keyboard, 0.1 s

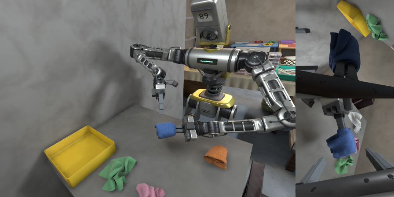R 35 394 631, -3 71 -71, 1 -71 -71, 104. L 66 461 554, -100 -3 1, -2 51 -86, 4. Base. Camera 637, -4 45 89, 100 8 0

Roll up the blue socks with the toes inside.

R> f1 s2 x10
